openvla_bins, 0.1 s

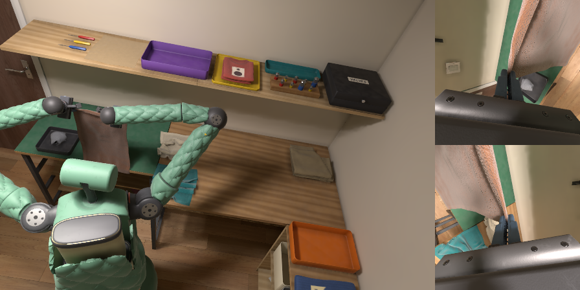R -515 -150 1555, -3 -6 100, 17 -98 -5, 4. L -775 -195 1544, -3 -5 100, -17 98 5, 4. Base. Camera 1547, 15 -67 -73

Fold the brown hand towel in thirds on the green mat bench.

129 123 135 128 128 128 3 129 123 135 128 128 128 5 128 128 128
